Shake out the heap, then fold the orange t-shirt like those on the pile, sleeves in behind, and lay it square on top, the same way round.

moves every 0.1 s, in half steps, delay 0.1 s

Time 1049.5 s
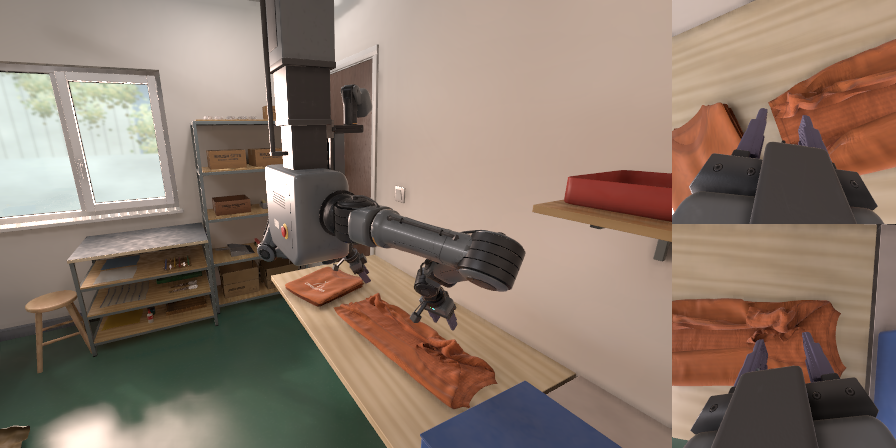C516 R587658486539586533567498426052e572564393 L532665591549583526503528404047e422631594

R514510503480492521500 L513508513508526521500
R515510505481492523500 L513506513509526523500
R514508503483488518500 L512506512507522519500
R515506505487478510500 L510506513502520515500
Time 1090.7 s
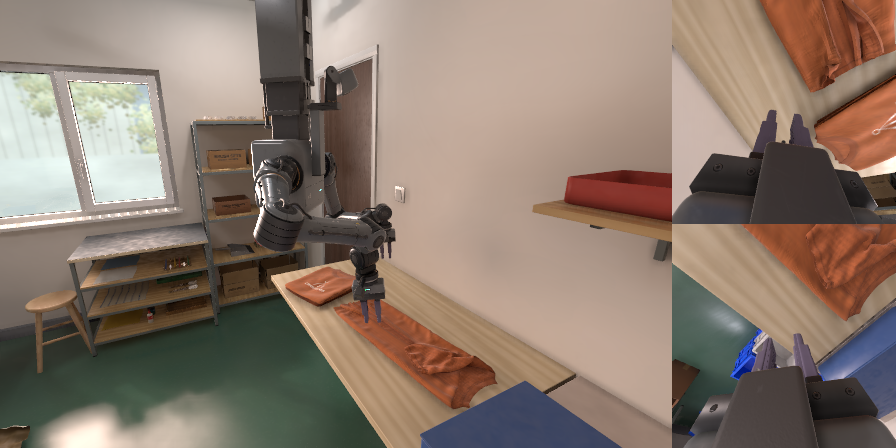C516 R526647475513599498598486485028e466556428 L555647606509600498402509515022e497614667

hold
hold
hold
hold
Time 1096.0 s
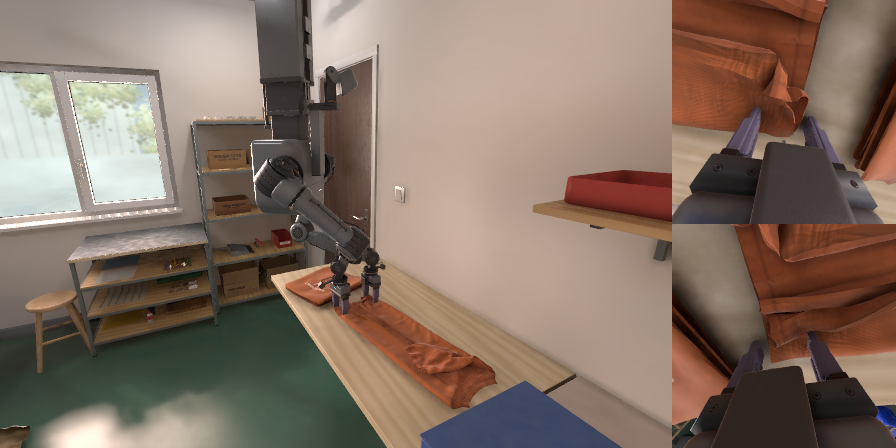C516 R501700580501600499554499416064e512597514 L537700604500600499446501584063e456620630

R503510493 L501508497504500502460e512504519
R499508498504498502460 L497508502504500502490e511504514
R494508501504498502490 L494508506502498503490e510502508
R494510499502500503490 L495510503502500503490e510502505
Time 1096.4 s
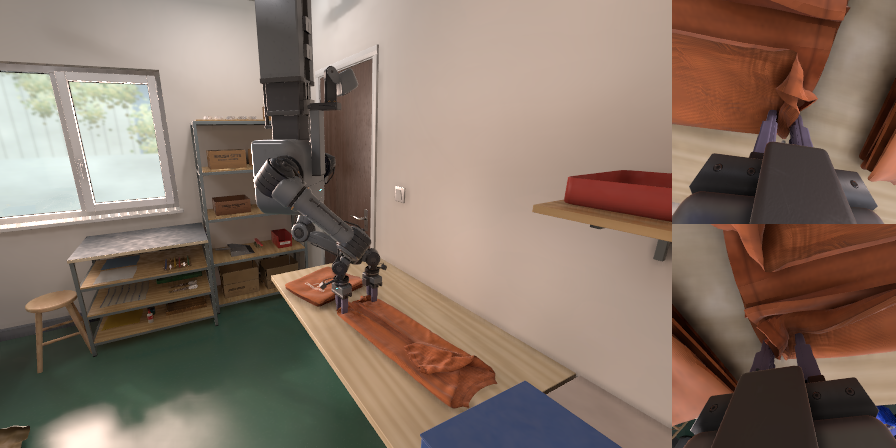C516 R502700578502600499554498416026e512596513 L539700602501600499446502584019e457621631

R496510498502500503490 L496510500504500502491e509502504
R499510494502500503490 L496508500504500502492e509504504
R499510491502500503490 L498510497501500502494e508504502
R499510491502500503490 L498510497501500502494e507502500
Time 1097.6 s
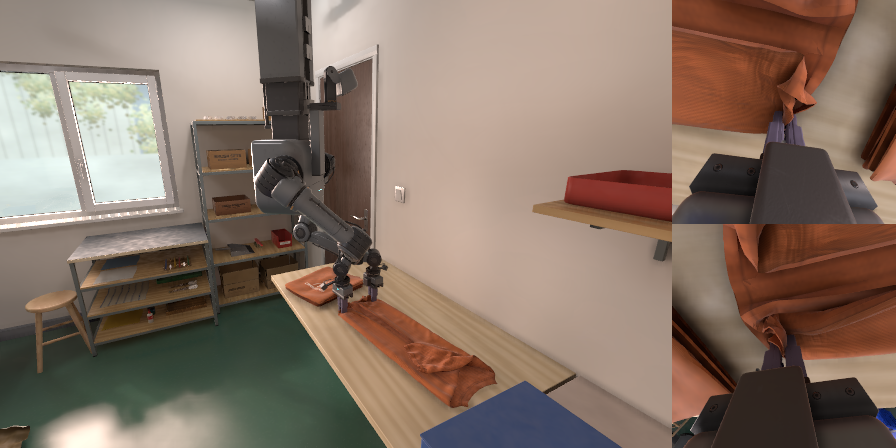C516 R503700577501600500554500416008e513596511 L540700601500600500446500584007e459621632

hold
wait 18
R497508495 L496508498
R498498492 L498498497
R498484489 L500484493
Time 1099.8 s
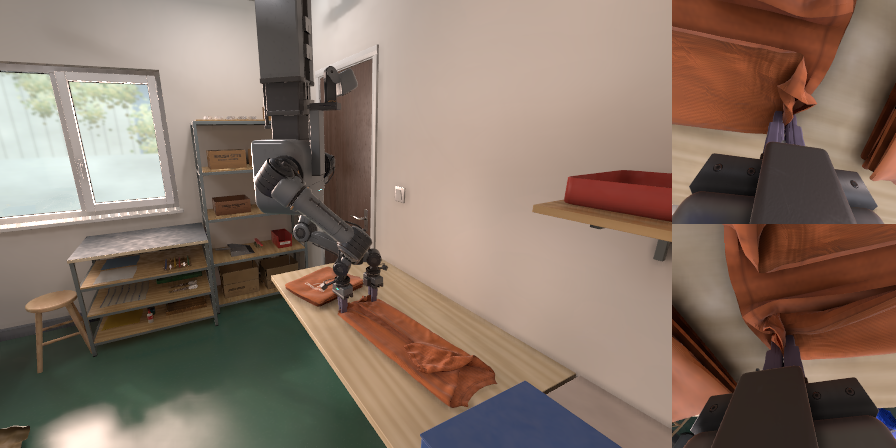C516 R503700577500600500554500416007e513596511 L539700601500600500446500584006e459621632

R504462488 L505462490
R509444488e520474483 L510442489
R511440487e522470482 L511438487
R509440485e519472481 L511440484
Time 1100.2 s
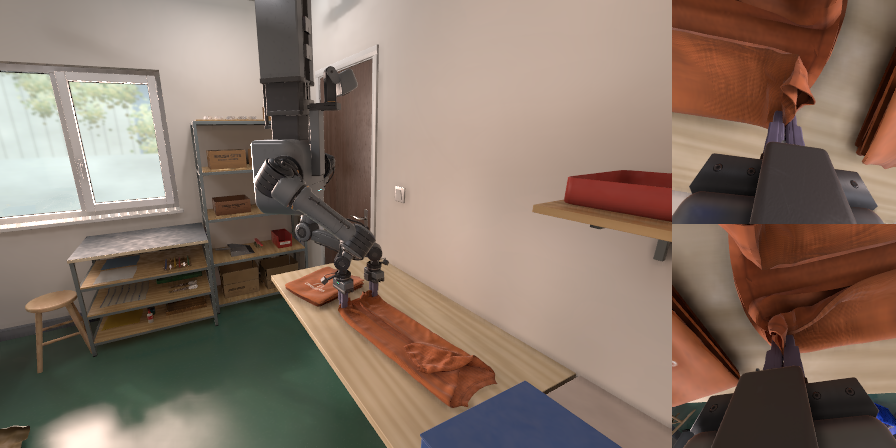C516 R504690574500600500554500416007e516592507 L541690599500600500446500584006e461622637

R510442482e518472480 L510442482
R512442481e519468481 L512442481
R514444480e529450487 L514444480
R515444479e532442487 L515444479
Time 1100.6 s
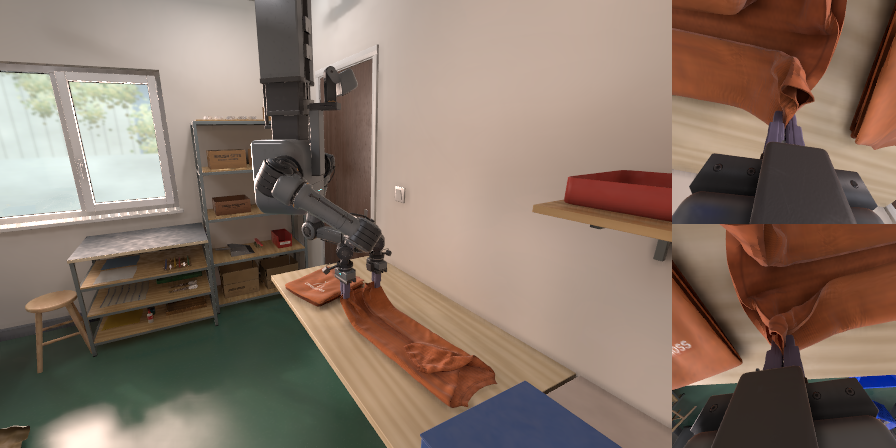C516 R506677570500600500554500416007e520586502 L543677595500600500446500584006e468622644

R514444477e531436490 L515444479
R513446476e529434487 L516444476
R515446474e527428486 L518446475
R516446472e521432480 L518446472
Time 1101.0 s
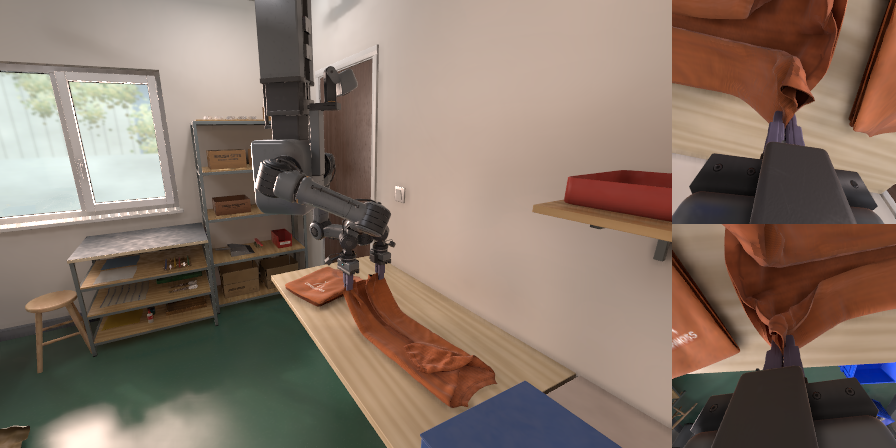C516 R510663564500600500554500416007e529568498 L547663589500600500446500584006e480623646

R517446471e511446472 L520446471
R517450471e509444473 L518450472
R514460477e509442485 L517460478
R511474484e505458490 L511474484
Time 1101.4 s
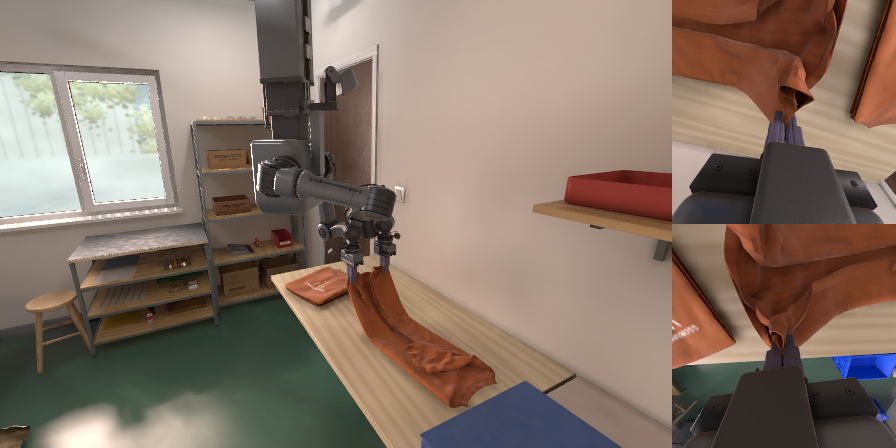C516 R513653559500600500554500416007e531558494 L551653584500600500446500584006e488623644

R504488491 L505488492
hold
L500500500
hold
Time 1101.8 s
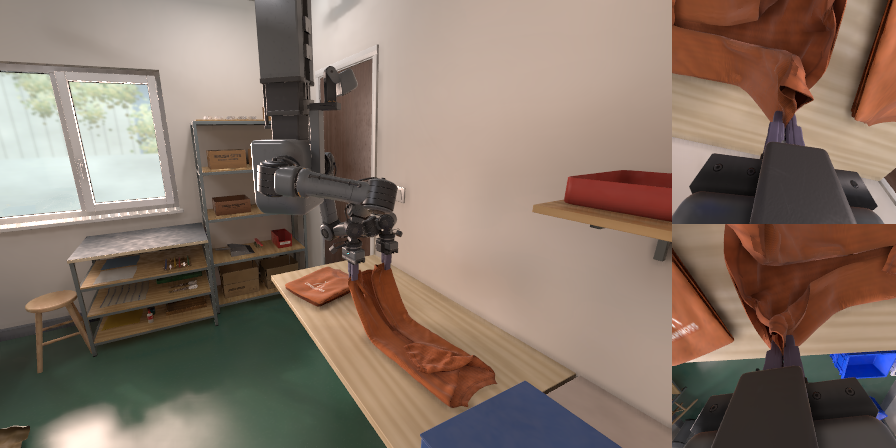C516 R514651557500600500554500416007e531552492 L552651582500600500446500584006e491623642

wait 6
B501499500
B507494500
B516486500
R504498495 B524478500
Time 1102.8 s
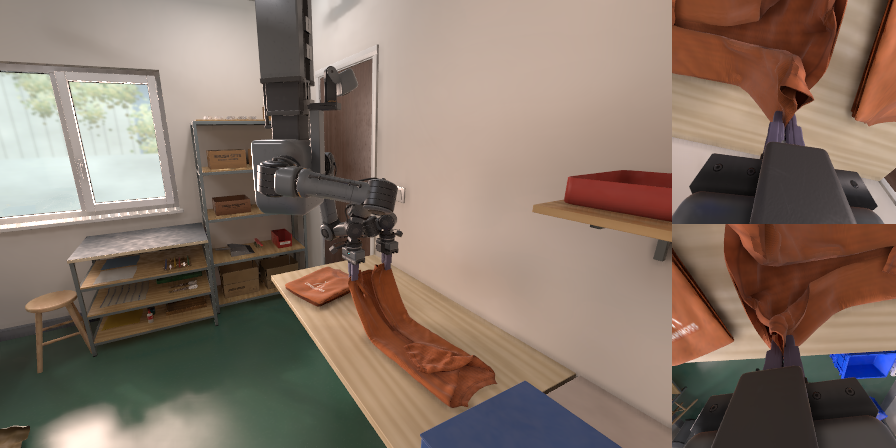C516 R515651557500600500554501416007e532552491 L552651582500600500446500584006e492623641

B531471500
B538466500
B543461500
B546458500
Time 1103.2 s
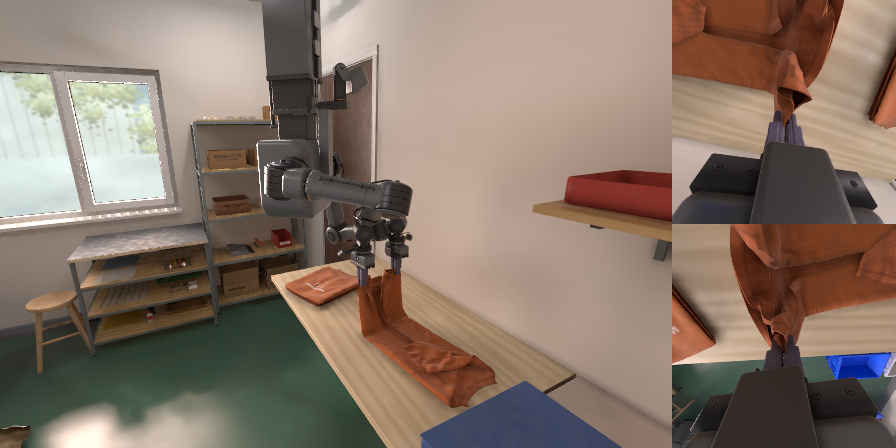C516 R524651541500600500554500416007e541552476 L562651567500600500446500584006e502623626

B548456500
B548456500
B547457500
B545459500
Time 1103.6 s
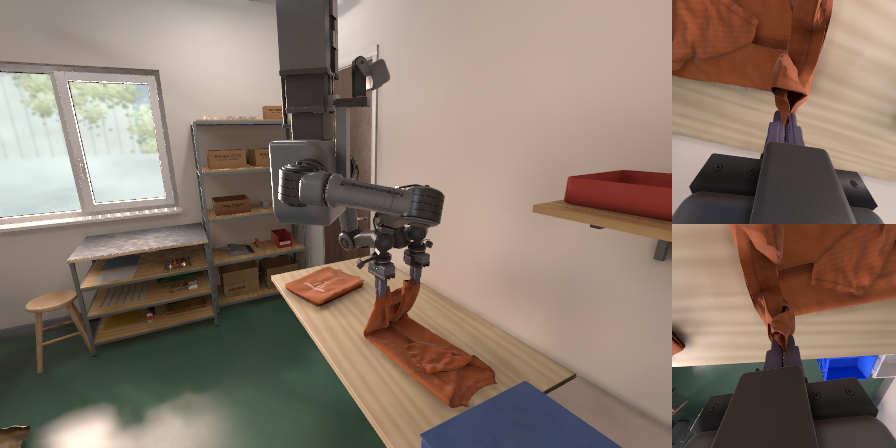C516 R540651517500600500554500416007e557552452 L577651542500600500446500584006e517623602

B542462500
B537466499
B531471499
B524478500
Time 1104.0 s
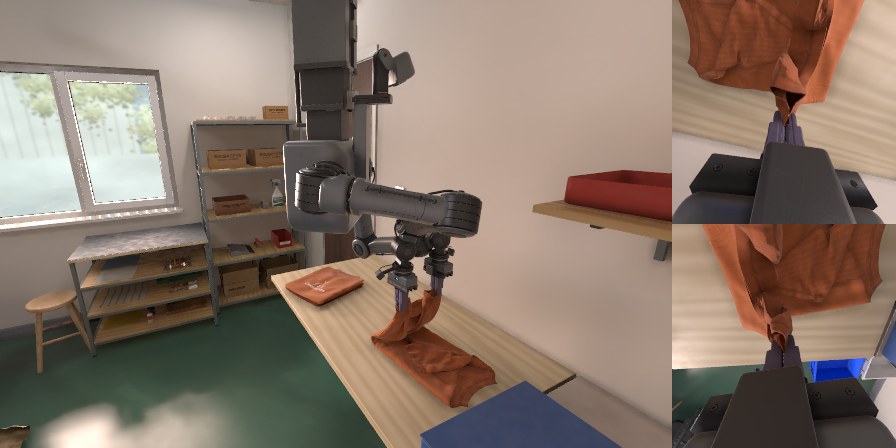C516 R553651495500600500554500416007e570552431 L591651521500600500446500584006e530623580

B517485500
B508493500
hold
hold
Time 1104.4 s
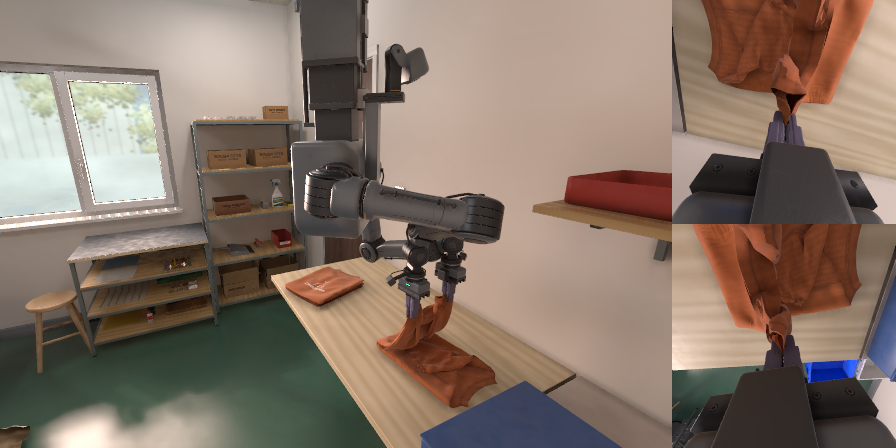C516 R559651486500600500554500416007e576552421 L597651511500600500446500584006e536623571

hold
hold
hold
hold
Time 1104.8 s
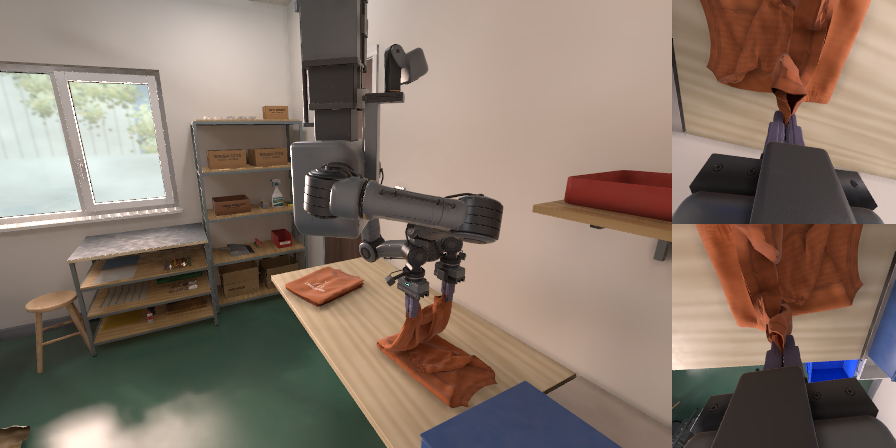C516 R559651487500600500554500416007e575552422 L596651512500600500446500584006e536623572

hold
hold
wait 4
R504508495 L504508495
R507518489503500501500 L507518489503500501500
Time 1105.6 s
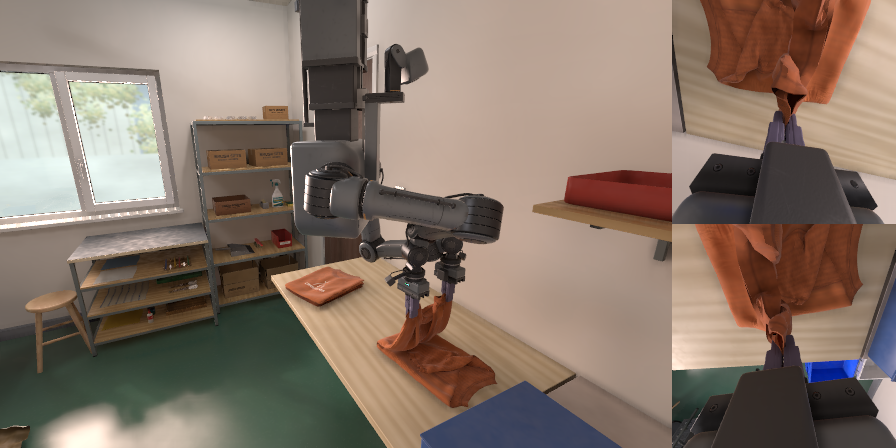C516 R559651487500600500554500416007e575552422 L596651512500600500446500584006e536623572

R512528481504500502500 L514528480504500502500
R518536475505500504500 L519536474505500504500
R519540474505500504500 L519540474507500503500
R518542472507500503500 L519540474507500503500
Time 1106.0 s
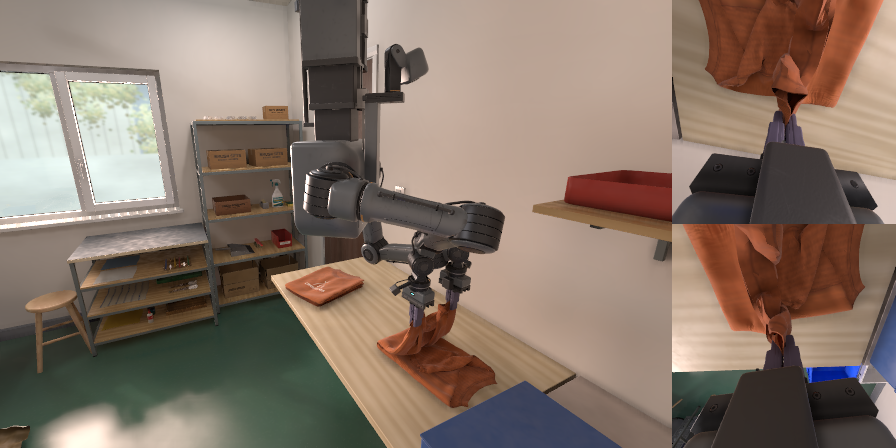C516 R562658483498600503554504416007e573555416 L599658507497600503446496584006e538623567

R518540475507500503500 L519540474505500504500
R518540472507500503500 L520540471505500504500
R518540472507500503500e484512470 L518540472507500503500
R518540472508500505500 L518540472507500503500
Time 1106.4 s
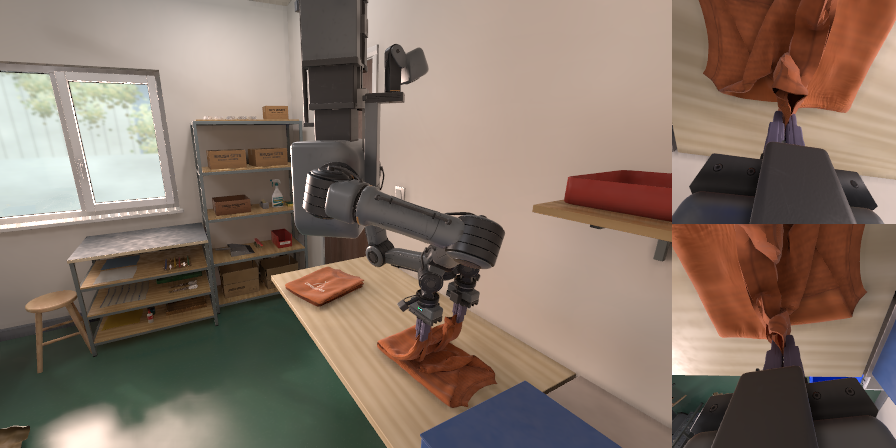C516 R566667477495600508554509416007e569560408 L604667502495600508446491584006e542623559

R519538474511500507500 L519538474510500505500
R519538474514500508500 L518538475514500508500
R519538474515500509500 L518538472514500508500
R517538473515500509500 L517538473512500509500
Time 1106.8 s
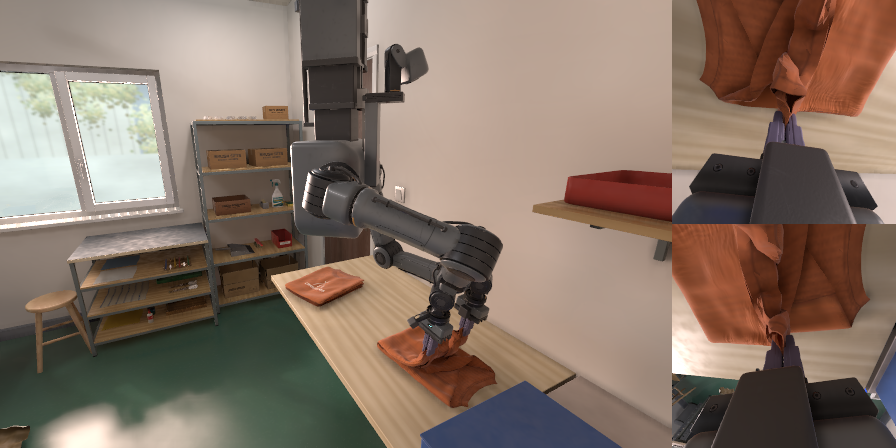C516 R570676471490598516554519418007e565563401 L608676496490598516447481582006e548621550

R517536473515500509500 L518536475513500511500
R518534472514502508500 L516534476515500509500
R514528477511500507500 L514528480510500505500
R509520485508500505500 L508520486507500503500
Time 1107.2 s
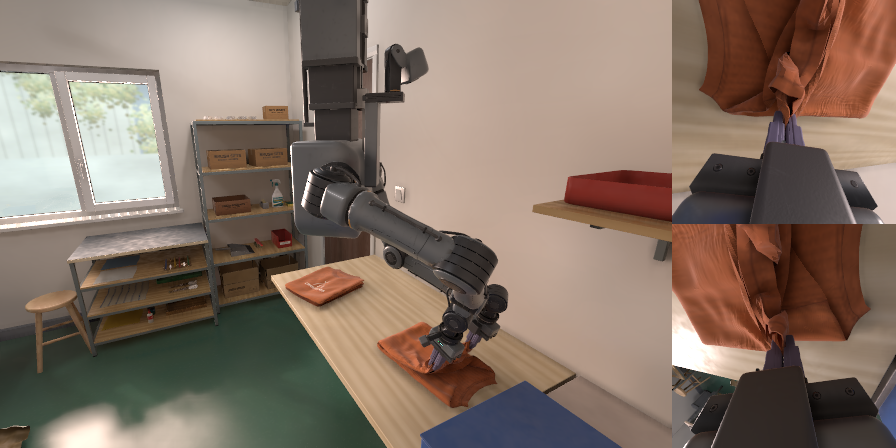C516 R574683465483595527551531420007e561568396 L611684490483595527449468580006e557616538

R504510495 L504510495504500502500
hold
hold
hold
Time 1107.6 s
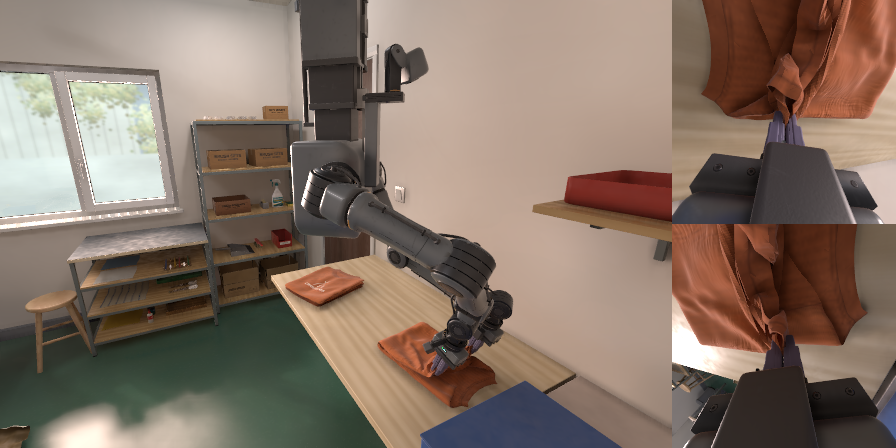C516 R575685464482594529551534421007e560569396 L612686489481594529449466579006e559614534

hold
R500500500
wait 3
R500498500e506496501 L500498500e501508502
Re505500497 Le502516503
Re502508492 Le502526508
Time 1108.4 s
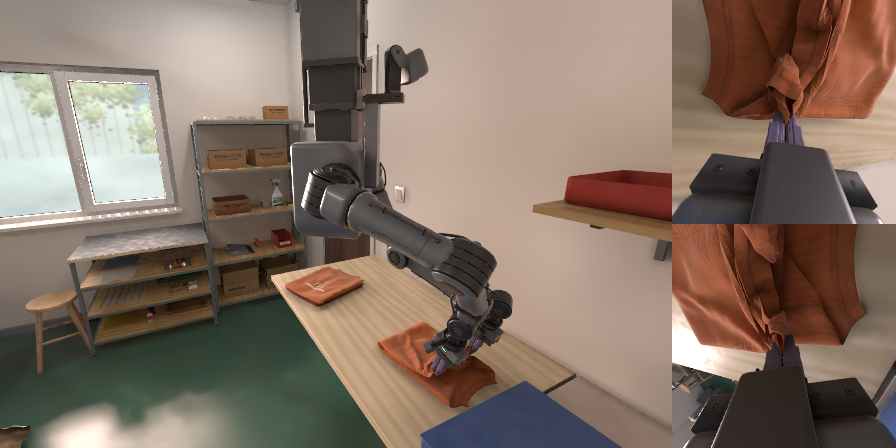C516 R575685464482594529551534421007e560569396 L612685489481594529449466579006e559614534

Re500512488 Le504532510
Re500512488 Le505536511
Re500514488 Le505538511
Re500514488 Le505538511
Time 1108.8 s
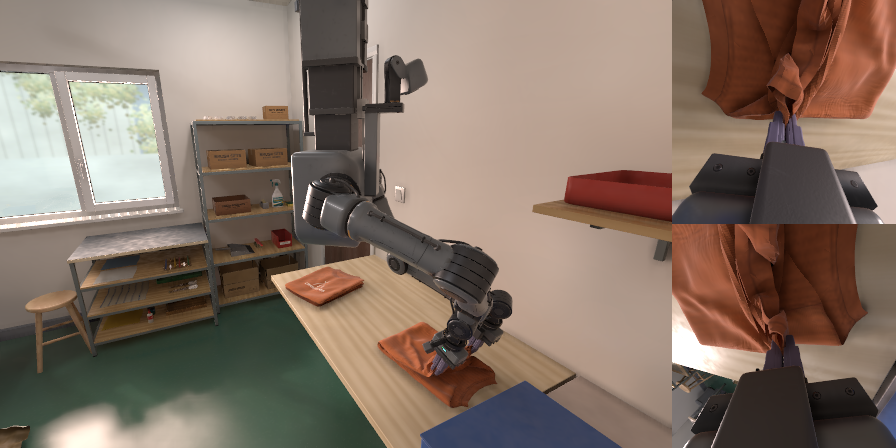C516 R575685464482594529551534421007e560571394 L612685489482594528449466579006e560621536

Re501514490 Le505536509
R500500500e499512491 Le506530506
Re499512494 Le506524506
L500502500
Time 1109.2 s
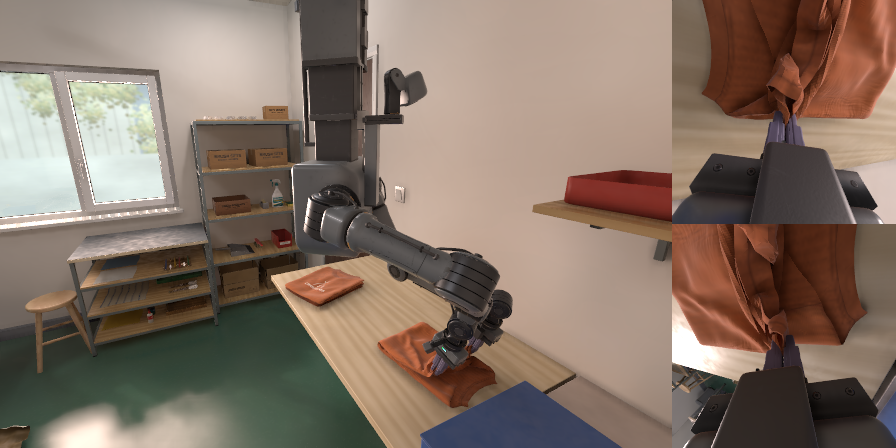C516 R575685464482594529551534421007e560574391 L612685489482594528449466579006e561629538

R500502500e502504499 Le503508501
hold
hold
hold
